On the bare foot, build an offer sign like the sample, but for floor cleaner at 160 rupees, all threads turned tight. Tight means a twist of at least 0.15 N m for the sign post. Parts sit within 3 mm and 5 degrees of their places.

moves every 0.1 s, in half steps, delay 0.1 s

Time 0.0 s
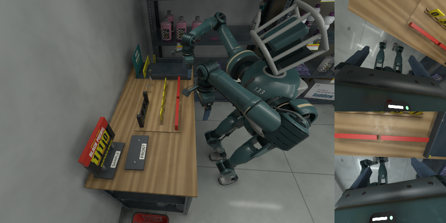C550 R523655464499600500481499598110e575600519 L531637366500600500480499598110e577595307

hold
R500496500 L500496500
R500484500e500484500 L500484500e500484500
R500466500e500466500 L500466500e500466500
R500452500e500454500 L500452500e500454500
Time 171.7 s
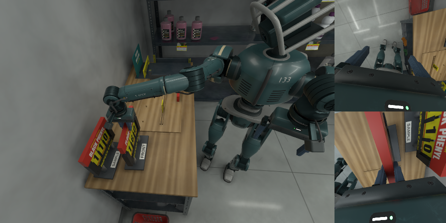C550 R444653352500600500400500505019e518589361 L580613307499600500413500549110e654570303

R500510500
R500512500
R500512500
R500510500
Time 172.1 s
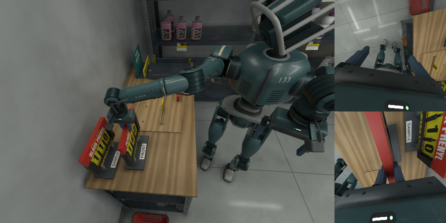C550 R444655352500600500400500506019e518590361 L580613307499600500413500549110e654570303

R500510500
R500510500
R500512502
R500510502
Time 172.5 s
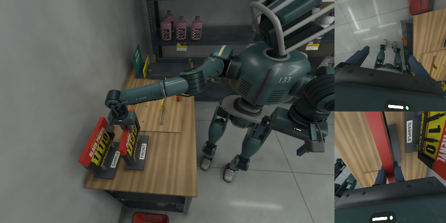C550 R444657352500600500400500506019e518591360 L580613307499600500413500549110e654570303

R500510502
R500510502
R500512502
R500516502
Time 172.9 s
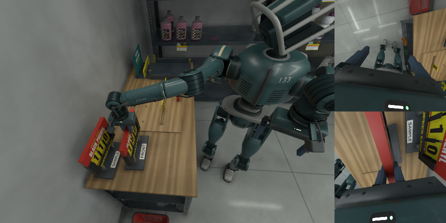C550 R444659352500600500400500506019e517592360 L580613306499600500413499549110e654570303

R500500502
hold
hold
hold
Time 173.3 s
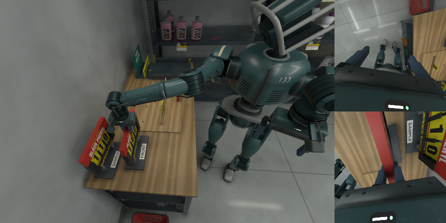C550 R444659352500600500400500506019e517592360 L580613306500600500413500549110e654570303

hold
hold
hold
hold
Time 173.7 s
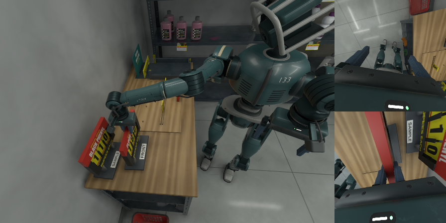C550 R444659352500600500400500506019e517592360 L580613306499600500413499549110e654570303

hold
hold
R500500502500500500531
hold
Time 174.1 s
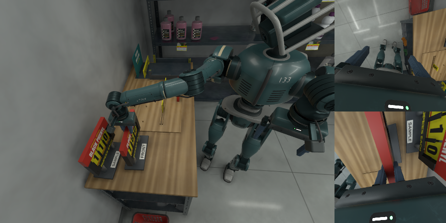C550 R444659352500600500400500506019e517592360 L580613306499600500413499549110e654570303

hold
hold
R500500498
hold
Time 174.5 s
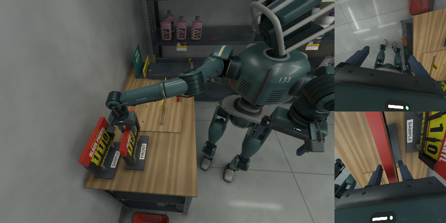C550 R444659353500600500400500506049e517592360 L580613307499600500413500549110e654570303

hold
hold
hold
hold
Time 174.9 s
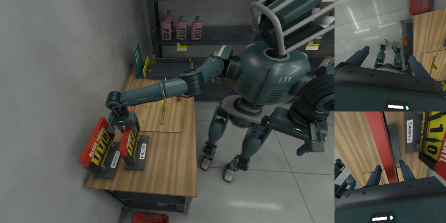C550 R444659352500600500400500506050e517592360 L580613307499600500413500549110e654570303

R500470500
R502440500500500500503
R510428503
R521436508500500500514
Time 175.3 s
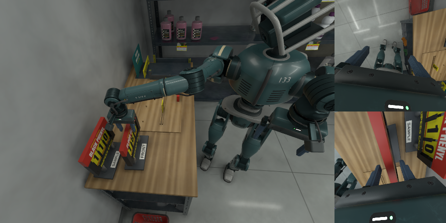C550 R444653352500600500400500506053e518589361 L580613307500600500413500549110e654570303

R539456516
R556478522500500500518
R564492526
R562496526e559474490
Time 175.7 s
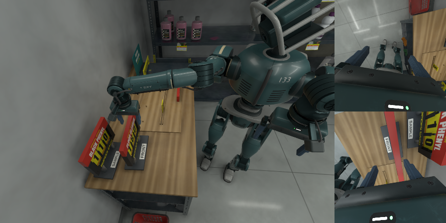C550 R452644356500600500400500506076e527582359 L580613307500600500413500549110e654570303

R539498516
R516498506
hold
hold
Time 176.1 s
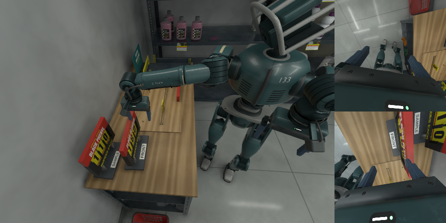C550 R461643359500600499400500506080e535579358 L580613307499600500413500549110e654570303

hold
hold
R500502500
hold
hold
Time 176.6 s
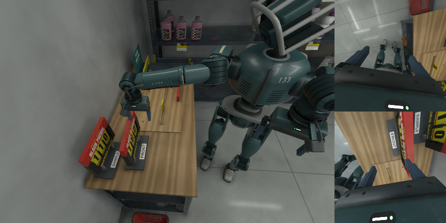C550 R461643359500600500400500506080e535579358 L580613307499600500413500549110e654570303

hold
hold
hold
hold
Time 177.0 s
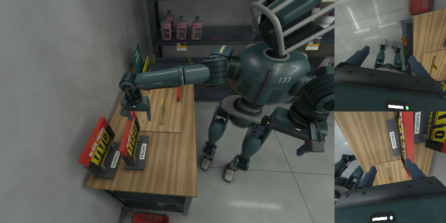C550 R461643359500600500400500506080e535579358 L580613307499600500413500549110e654570303

hold
hold
hold
hold
